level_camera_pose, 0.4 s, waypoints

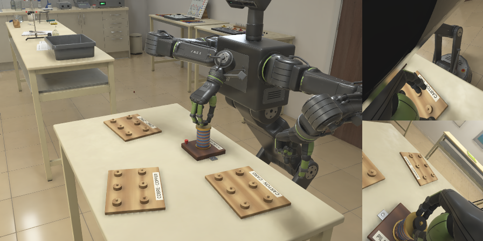R 84 485 1141, 0 100 -1, -78 -1 -63, 24, tips 15 26 125, 24 65 125, 6 67 125, -10 41 57, -22 40 52. L 303 470 803, 0 100 0, 13 0 -99, 55, tips 15 -12 124, 24 -81 125, 7 -82 126, -9 -40 66, -21 -39 59. Base. Camera 605, 0 39 92, 100 0 0
R521621535500600499422499437024t500500500i500500500m500500500r500500500l500500500 L576617451500600500513500401055t500500500i500500500m500500500r500500500l500500500 B500500500

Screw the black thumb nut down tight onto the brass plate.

R521621536500600500471500404038t500494499i499508500m500506500r500499506l501500503 L575617451500600500513500401055t500501500i500501500r500500499l499500500
